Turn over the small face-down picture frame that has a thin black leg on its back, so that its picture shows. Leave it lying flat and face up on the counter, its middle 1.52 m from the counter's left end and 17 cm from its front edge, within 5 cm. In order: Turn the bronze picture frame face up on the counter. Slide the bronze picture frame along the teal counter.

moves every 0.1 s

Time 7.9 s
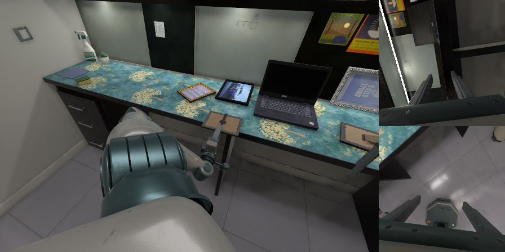C542 R619597299500600500536500407128e621521214 L541644413539500592500600500056e446599375 E569541

L505499513
hold
L500499500
L500499499500500499460
L500499499500500499460
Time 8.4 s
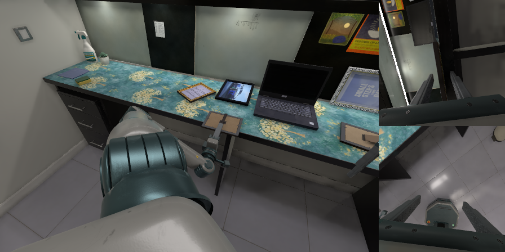C542 R619597299500600500536500407128e622521214 L542644416539500592500600500035e447598376 E569541

L499499499500500500460
L499499499500500500480
hold
hold
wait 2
L500490499501500503500
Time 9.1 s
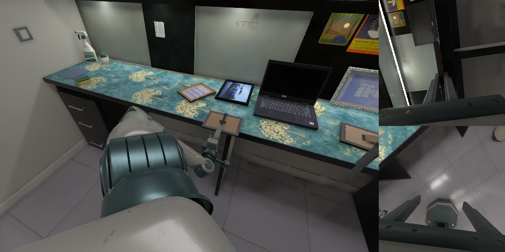C542 R619597299500600500536500407128e621521214 L542644416539500592500600500013e447599376 E569541

L500478501502500506500
L502461504505500511500
L503449508507500513500
L505443513508501515500
L507443518508501516500
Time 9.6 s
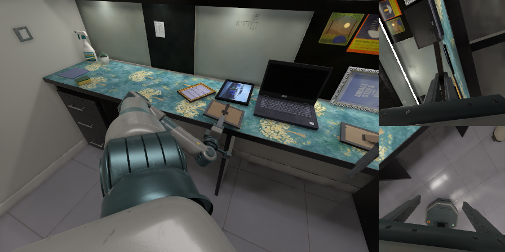C542 R619597299500600500536500407128e621521214 L543626419539501592482598507013e447586382 E569541

L509445523508501516500
L510450524509500518500
L507465518514500530500
L503482508520500544500
L500494501525500554500
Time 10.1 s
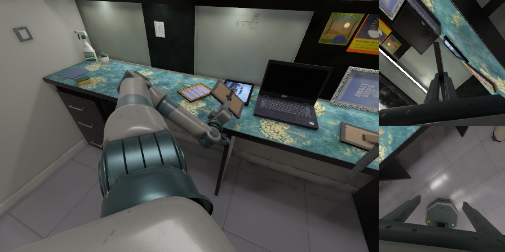C542 R619597299500600500536500407128e621521214 L546611427539501592440576525013e449568388 E569541

L500497499526500558500
L499498498526500559500
L499498498526500559500
L499498498526501559500
L500498499526501558500
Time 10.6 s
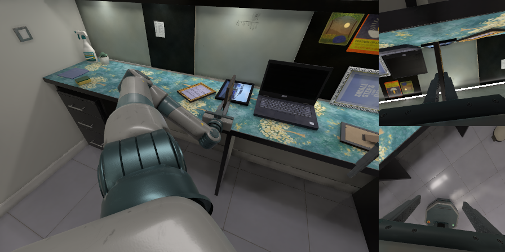C542 R619597299500600500536500407128e621521214 L546611427540500592409488539013e450567388 E569541

L500498499526500558500
L499498499526500559500
L499498498526500559500
L498500497524500557500
L495514488520500545500
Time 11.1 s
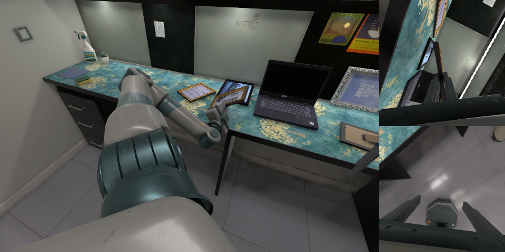C542 R619597299500600500536500407128e621521214 L546611427540500592457412519013e451566389 E569541

L490531478514500532500
L488545473510501523500
L488550475509501519500
L490553481509501519500
L493553485508500518500
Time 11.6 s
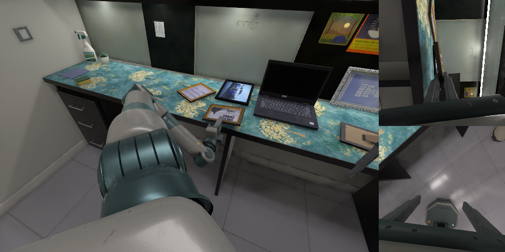C542 R619597299500600500536500407128e622521214 L542632418541500591492400504013e452580385 E569541

L496542491505500513500e507531491
L498529495
L499513498
hold
hold
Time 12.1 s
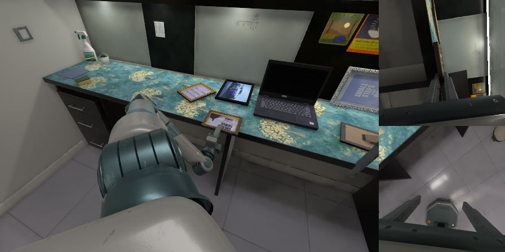C542 R619597299500600500536500407128e621521214 L541642416540500591500400500013e453589383 E569541

L499500499500500500500
hold
hold
L500498499500500500500
hold
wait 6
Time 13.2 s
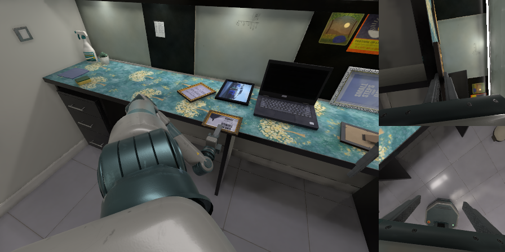C542 R619597299500600500536500407128e621521214 L541642416540500592500400500013e453589383 E569541

L499498499500500500540
L500500499500500500540
L499501498499501500540
L496500490498501501510
L491496482496500502500
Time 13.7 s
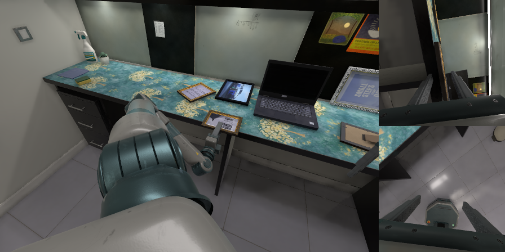C542 R619597299500600500536500407128e621521214 L540642415541502591501400502056e453589383 E569541

L489490477492500504500
L490485478488500505500
L495480488485500507500
L501479500484500507500
L507484513489500505500
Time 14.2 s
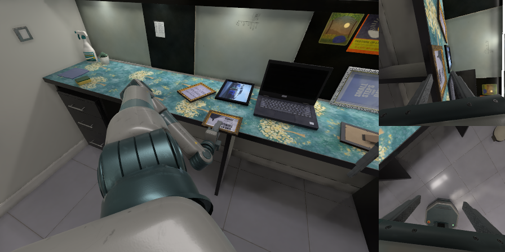C542 R619597299500600500536500407128e622521214 L538636410540523589509403521056e451576387 E569541

L511491523494500503500
L514497531
L516498538
L517498540
L518498541
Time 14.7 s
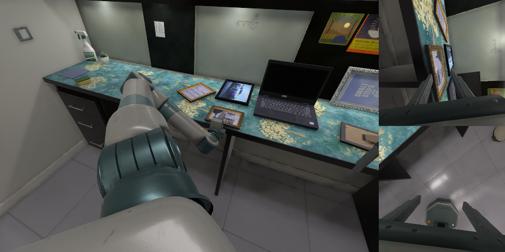C542 R619597299500600500536500407128e621521214 L545635425539527588511404524057e452569388 E569541

L518498541
L517499539
L514498533
L511498525
L506498514
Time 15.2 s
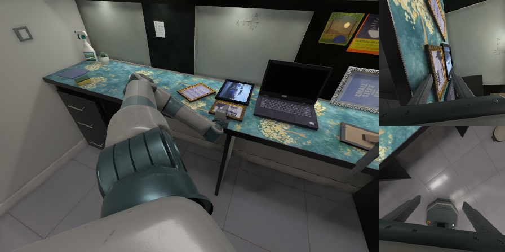C542 R619597299500600500536500407128e621521214 L552635440539527588511404524057e454571389 E569541

hold
hold
L500498499
hold
hold
hold
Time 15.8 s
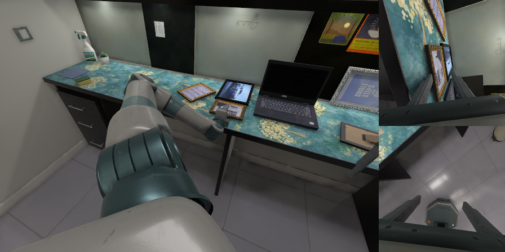C542 R619597299500600500536500407128e621521214 L552635441539527588511404524057e454571389 E569541

L497493493
L494486486
L491475479
L489466476
L488459475
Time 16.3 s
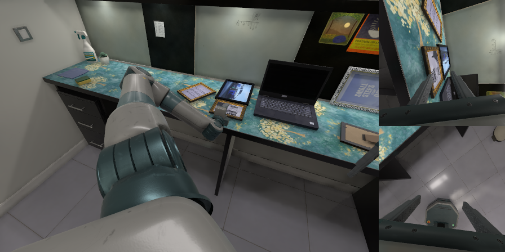C542 R619597299500600500536500407128e621521214 L549626434539527588511404524056e452564389 E569541

L488459476
L491464480
L493472485
L496483491
hold
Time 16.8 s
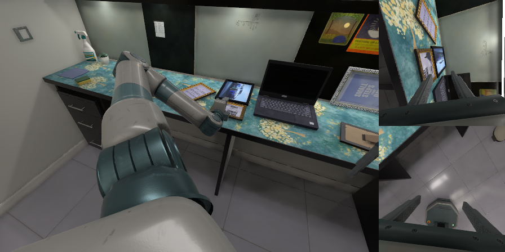C542 R619597299500600500536500407128e621521214 L546614428539527588511404524056e450552390 E569541

L499497498
hold
hold
L499498498
hold
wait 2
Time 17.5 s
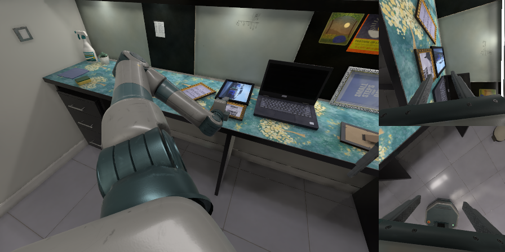C542 R619597299500600500536500407128e621521214 L546614428539527588511404524056e450552390 E569541

hold
hold
hold
hold
hold
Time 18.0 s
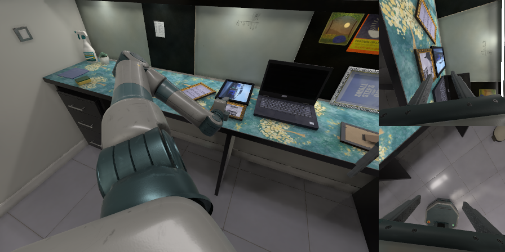C542 R619597299500600500536500407128e621521214 L546614428539527588511404524056e450552390 E569541

done
